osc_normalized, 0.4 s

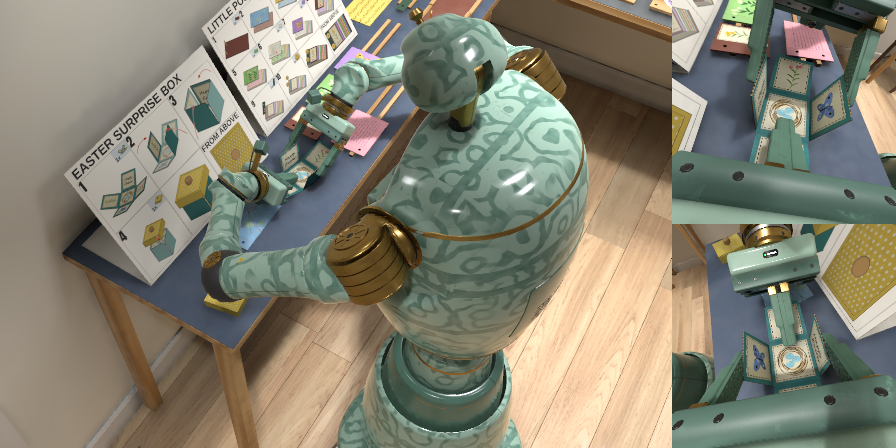R 471 -95 53, 7 77 -64, 100 -7 2, 88. L 481 -56 16, -6 -82 -57, -100 6 1, 0. Base. Camera -326 817 1464, 36 -47 -81, -79 -62 0

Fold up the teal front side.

[0.034, 0.008, -0.004, 0.026, 0.023, 0.004, -0.18, 0.000, 0.000, 0.000, 0.000, 0.000, 0.000, 1.00, 0.000, 0.000, 0.000]
